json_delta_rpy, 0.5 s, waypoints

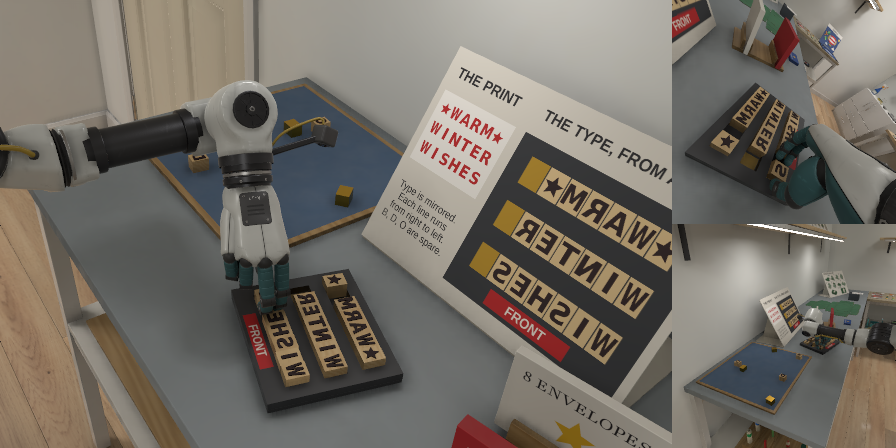R 372 -689 35, -1 1 -100, -71 -71 0, 26, tips 16 26 124, 24 68 125, 6 66 124, -10 43 56, -22 42 51. Base. Camera -162 -1058 635, 71 37 -60, 50 -86 6

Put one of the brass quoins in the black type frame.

{"arm": {"position": {"x": 20.9, "y": 23.7, "z": 40.0}, "rotation": {"roll": -0.4, "pitch": -0.6, "yaw": 6.8}, "grip": 0.29, "thumb": {"thumb_x": 0.1, "thumb_y": -0.3, "thumb_z": 0.0}, "index": {"index_x": 0.0, "index_y": 0.1, "index_z": 0.0}, "middle": {"middle_x": 0.0, "middle_y": 2.3, "middle_z": 0.9}, "ring": {"ring_x": 0.0, "ring_y": -1.0, "ring_z": 4.0}, "little": {"little_x": 1.0, "little_y": -2.0, "little_z": 5.0}}, "base": {"forward": 0.1, "left": 0.5, "turn_left": -0.1}}
